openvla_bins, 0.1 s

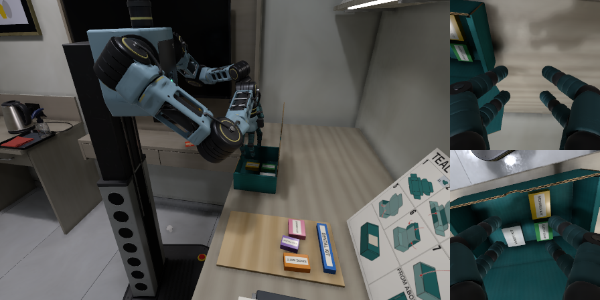R 102 -5 935, 12 90 43, 43 -44 79, 55, tips 19 -36 131, 19 36 131, -19 35 131, -19 -35 131. L 145 -138 1077, 39 84 37, 16 -45 88, 40, tips 19 28 131, 19 -28 131, -19 -28 131, -19 28 131. Base. Camera 1389, -2 -89 -46

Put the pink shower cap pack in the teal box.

123 137 111 128 137 132 128 128 128 128 128 128 128 128 128 128 128 128 128 128 128 128 128 128 128 90 128 128 128 128 128 128 128 128 128 128 128 128 128 128 128
